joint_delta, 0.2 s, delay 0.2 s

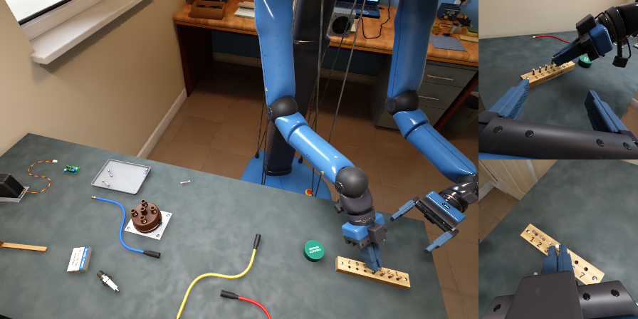R joints -17 18 81 4 -55 -6, 671 -21 56, 65 26 -72, 38 -93 0, 6. L joints 11 18 70 70 -78 92, 612 110 76, 36 -87 -34, -92 -38 0, 94. Torso joints 672. Base. Camera 849 -411 708, -65 11 -75, 14 99 3

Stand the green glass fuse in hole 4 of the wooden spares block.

R499500489499511501501 B500500500
